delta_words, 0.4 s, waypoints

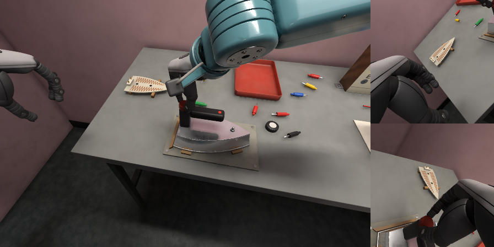R -3 276 287, 1 100 0, -49 0 87, 10, tips 16 30 124, 15 64 125, 7 45 63. L -281 244 248, 0 100 1, -33 1 -95, 42, tips 15 -18 124, 24 -75 125, 6 -75 125. Base. Camera 1204, 0 77 63, 100 0 0

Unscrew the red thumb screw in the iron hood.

R right 1 down 1 away 1 ccw 42 tipleft 1 close 10t500520494i503480493m500500501 L right 0 tipaway 0 open 1t500500500i500499500m500500500 B500500500
